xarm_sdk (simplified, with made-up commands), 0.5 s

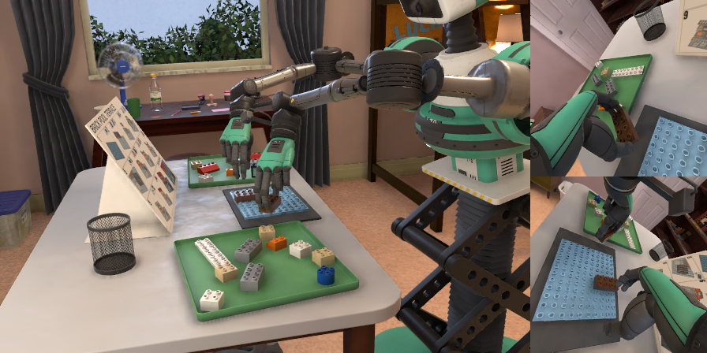R 534 -263 79, 1 1 -100, 46 89 1, 68, tips 15 5 124, 24 88 126, 6 88 125, -10 41 61, -22 40 55. L 527 -50 69, 0 0 -100, -62 -78 0, 57, tips 16 -12 125, 23 -84 125, 6 -84 125, -10 -42 56, -22 -42 51. Base. Camera 830 967 459, -26 -92 -30, -96 29 -4
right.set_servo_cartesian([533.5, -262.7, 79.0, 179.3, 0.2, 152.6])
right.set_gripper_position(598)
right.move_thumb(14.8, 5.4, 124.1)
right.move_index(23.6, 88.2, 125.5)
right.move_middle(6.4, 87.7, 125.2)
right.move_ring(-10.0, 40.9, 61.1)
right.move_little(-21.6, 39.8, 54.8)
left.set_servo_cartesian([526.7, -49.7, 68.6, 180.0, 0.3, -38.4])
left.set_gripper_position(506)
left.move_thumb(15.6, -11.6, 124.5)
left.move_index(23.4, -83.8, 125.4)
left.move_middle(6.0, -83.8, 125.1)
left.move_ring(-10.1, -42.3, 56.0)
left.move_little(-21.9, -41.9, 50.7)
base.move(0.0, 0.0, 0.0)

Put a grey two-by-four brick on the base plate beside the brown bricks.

right.set_servo_cartesian([518.7, -365.8, 78.8, 180.1, -0.1, 108.7])
right.set_gripper_position(669)
right.move_thumb(14.9, 1.2, 124.0)
right.move_index(23.6, 92.2, 125.4)
right.move_middle(6.4, 91.5, 125.1)
right.move_ring(-10.0, 40.8, 65.8)
right.move_little(-21.4, 39.8, 58.1)
left.set_servo_cartesian([543.4, -132.7, 62.0, 179.9, 0.1, -80.7])
left.set_gripper_position(374)
left.move_thumb(19.2, -53.6, 112.4)
left.move_index(21.7, -61.9, 122.4)
left.move_middle(6.0, -61.0, 119.3)
left.move_ring(-10.4, -42.1, 56.2)
left.move_little(-21.6, -41.9, 50.5)
base.move(0.1, 0.1, 0.0)
